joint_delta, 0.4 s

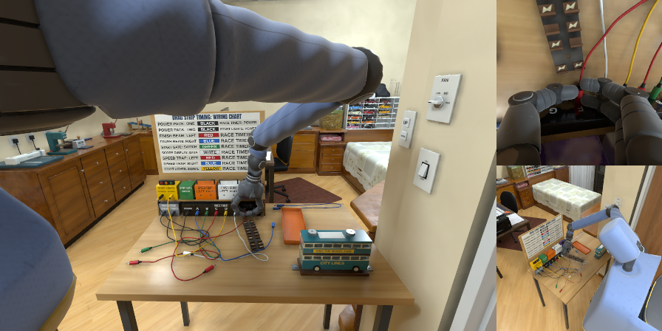R joints 91 56 -119 90 -50 6 38, 787 -441 24, 10 20 -97, 4 98 21, 2, tips 0 -13 160, 15 10 160, -15 13 161. Torso joints 794. Base. Camera -122 -425 556, 95 -4 -31, -5 -100 -2

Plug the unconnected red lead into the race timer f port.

R500503501504500497500519t500490501i500512500m500508499 B500500500
